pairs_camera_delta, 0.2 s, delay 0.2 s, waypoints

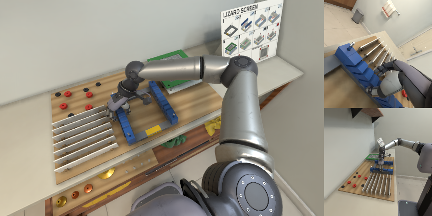R -162 30 557, 0 56 83, -90 37 -25, 38, tips 13 14 105, 20 65 105, 5 65 105, -8 34 55. Base. Head -27 56. Camera 1414, 0 -56 -83

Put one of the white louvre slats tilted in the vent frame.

position x=+0 y=-18 z=-26 rotation rx=-0.7 ry=+0.3 rz=+0.3 grip=-1 thumb thumb_x=+0 thumb_y=+0 thumb_z=+0 index index_x=+0 index_y=+0 index_z=+0 middle middle_x=+0 middle_y=+1 middle_z=+0 ring ring_x=+0 ring_y=+0 ring_z=+0 | base forward=+0 left=+0 turn_left=+0.0
